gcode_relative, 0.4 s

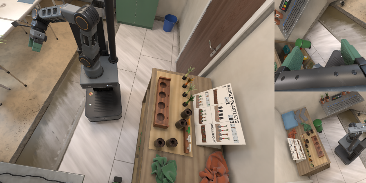R 56 -310 336, 65 -41 -64, -73 -57 -37, 94. Base. Camera 739 179 965, -45 16 -88, 13 99 11

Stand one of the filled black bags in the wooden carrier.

G91 G1 X0.7 Y-0.6 Z-0.1
M100 (base) 8.3 0.0 0.8
